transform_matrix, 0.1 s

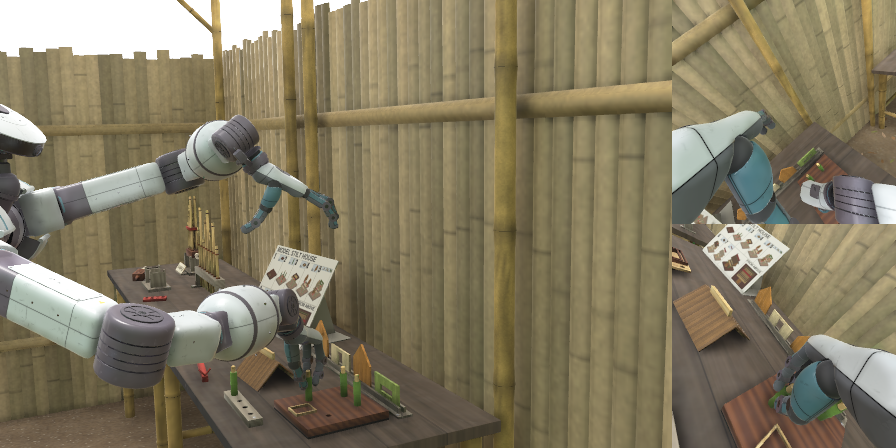R 791 -43 76, 7 5 -100, 70 71 8, 8, tips 22 44 153, 35 70 155, 8 74 154. L 759 -76 443, 0 0 -100, -100 0 0, 119, tips 21 44 130, 30 -159 130, 6 -161 132. Base. Camera 535 -1655 672, 20 97 -13, 98 -21 -3
right matrix: -0.708 0.703 0.068 0.791 0.706 0.707 0.046 -0.043 -0.016 0.080 -0.997 0.076; gripper: 0.008; thumb: 0.022 0.044 0.153; index: 0.035 0.070 0.155; middle: 0.008 0.074 0.154
left matrix: 0.000 -1.000 -0.002 0.759 -1.000 0.000 -0.004 -0.076 0.004 0.002 -1.000 0.443; gripper: 0.119; thumb: 0.021 0.044 0.130; index: 0.030 -0.159 0.130; middle: 0.006 -0.161 0.132
base: 0.000 0.000 0.000

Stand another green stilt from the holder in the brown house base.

right matrix: -0.708 0.703 0.067 0.792 0.706 0.707 0.045 -0.044 -0.016 0.080 -0.997 0.078; thumb: 0.022 0.044 0.152; index: 0.035 0.071 0.155; middle: 0.008 0.075 0.154
left matrix: 0.000 -1.000 -0.002 0.759 -1.000 0.000 -0.004 -0.077 0.004 0.002 -1.000 0.443; thumb: 0.021 0.045 0.130
